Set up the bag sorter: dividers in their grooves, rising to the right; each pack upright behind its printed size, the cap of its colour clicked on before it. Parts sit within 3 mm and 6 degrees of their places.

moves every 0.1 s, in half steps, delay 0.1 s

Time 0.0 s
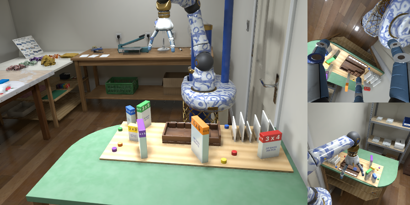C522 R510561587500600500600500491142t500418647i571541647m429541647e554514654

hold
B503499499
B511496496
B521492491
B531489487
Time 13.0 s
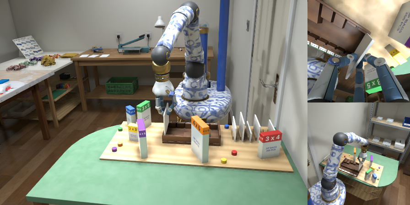C522 R504616504504600505402503520002t500488647i506505646m495505646e538518564

R502508507489502502500
R501504508492500501500
hold
R500500500
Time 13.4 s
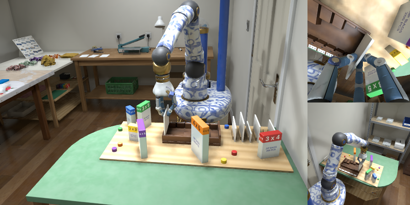C522 R504617504503600500402503520002t500488647i506505646m495505646e539517567

hold
R499500502
R499508502497500500500
R499516504496500499500
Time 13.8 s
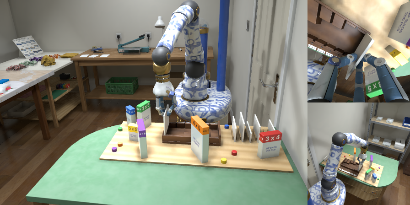C522 R504617504503600500402503520002t500488647i506505646m495505646e538517567

R499522504496500499500
R500524503
R500516500
hold
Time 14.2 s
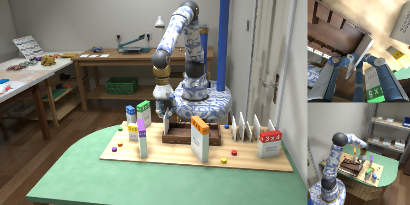C522 R504622505503600498402504520002t500488647i506505646m495505646e538517566

hold
Rt500509496i491494494m508493494
Rt500503499i497498498m503498498
Rt500499500i501500500m499500500
Ri501501500m499501500
Rt500498500i501501500m498501500
Ri502501500m498501500
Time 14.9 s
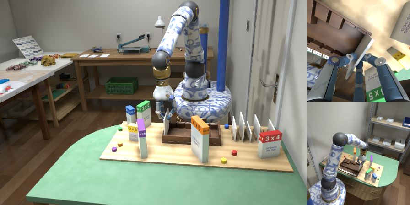C522 R504622505503600498402504520007t500485647i508506646m493506646e538517566

Rt500495499i506503500m493503500
Rt500494499i507503500m492503500
Rt500497500
Ri504501500
hold
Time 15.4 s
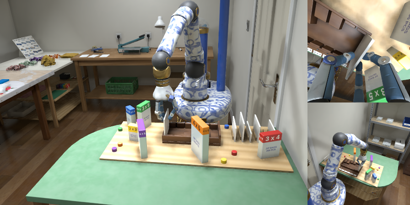C522 R504622505503600498402504520020t500480647i515509646m485509646e538517566

Ri501500501m499500501
R497498500
Rm499500500
hold
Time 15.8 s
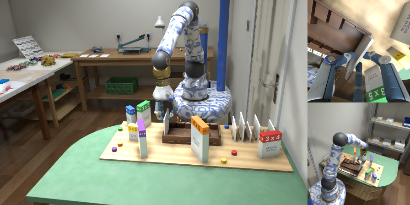C522 R504622505503600498402504520022t500481647i516509647m484509647e538517566

hold
R500496500
R500480500
R500462500t500498500i502501500m498501501
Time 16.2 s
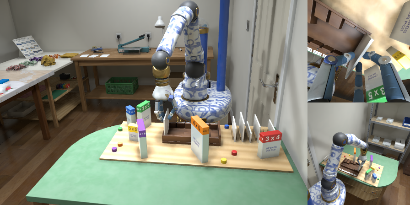C522 R504620505503600498402504520022t500481647i516509647m484509646e538517567

R507448500
R518442499m498501500
R549450494
R580462492
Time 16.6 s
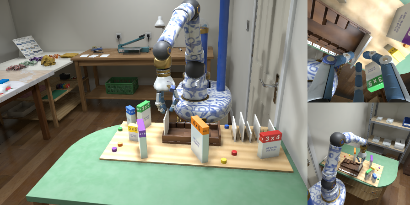C522 R506611505503600497402504520026t500479647i518510647m482510647e540515571

R602478493502500501500
R610490491
R611498490502500501500
R611502490
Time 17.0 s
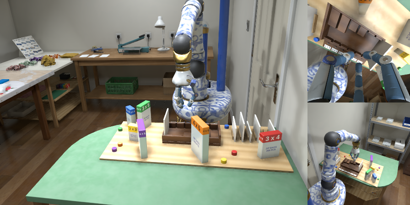C522 R530607503502600498402502520026t500479647i518510647m481511647e547513577

R611504490
R611506490503500500500
R611506490
R611506490
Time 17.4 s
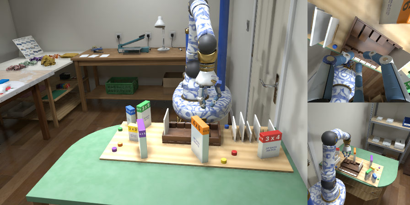C522 R554608500501600500402501520026t500479647i518510647m481511647e552513575

R612510493500498500500
R610516491
R601524490500500500500
R585532493
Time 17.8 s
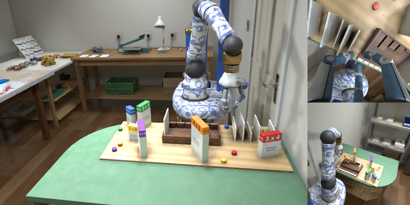C522 R577611498500600500402500519026t500479647i518510647m481511647e557515570

R558536495500500500500
R531536498
R513522499
hold
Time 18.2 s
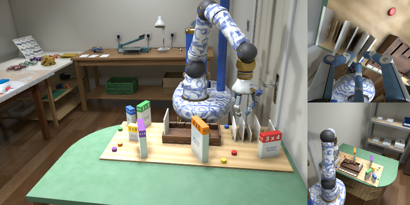C522 R585618498499600500402499520026t500479647i518510647m481511647e560517565

hold
hold
R498514499
R498528499
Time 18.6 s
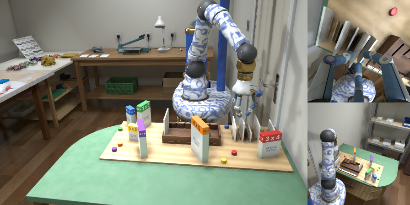C522 R585619498500600500402500519026t500479647i518510647m481511647e560517564

R500532497
R500528500
R500516500
hold
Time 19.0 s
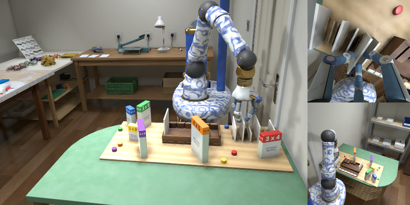C522 R585625497500600500402500519026t500479647i518510647m481511647e561519562

R500500500
Rt500503500i497498500m502499500
Rt500506500i495497500m504498500
Ri495497500m504498500
Rt500506500i494497500m504497500
